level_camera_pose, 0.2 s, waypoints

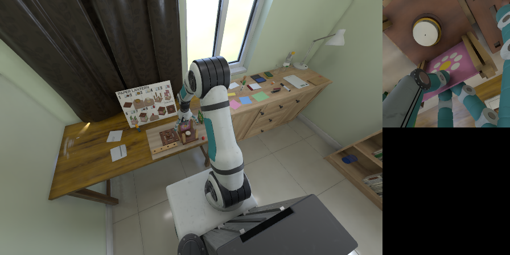R -45 750 605, -1 100 5, -40 -5 91, 1, tips 0 -7 146, 89 -29 145, 6 7 147, -7 7 148, -89 -29 145. Base. Head -22 53. Camera 1621, 0 80 60, 100 0 0
R489688401499600505460495591001t500500500i500500500m500500500r500500500l500500500 B500500500 E500500

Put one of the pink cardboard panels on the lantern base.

R489688401499600505460495591004t500498500m502501500r498501500
